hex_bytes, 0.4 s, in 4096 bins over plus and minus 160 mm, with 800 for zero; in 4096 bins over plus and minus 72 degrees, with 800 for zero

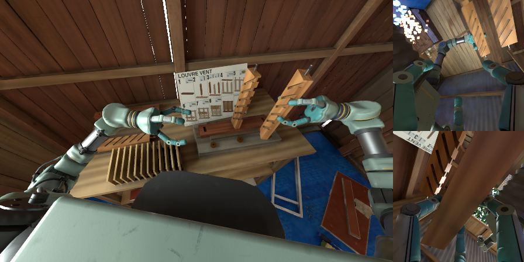R 318 318 353, -99 0 17, -17 -1 -99, 73, tips 0 -43 149, 36 26 148, -37 28 148. L -42 331 277, 99 0 -16, 16 1 99, 104, tips 0 60 147, 52 -30 147, -52 -30 147. Base. Camera 628, 0 80 61, 100 0 0

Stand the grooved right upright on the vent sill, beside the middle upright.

7FF7FE7E0800800800979800800800800800800800800800800800800800800800460800800800800800800800800800800800800
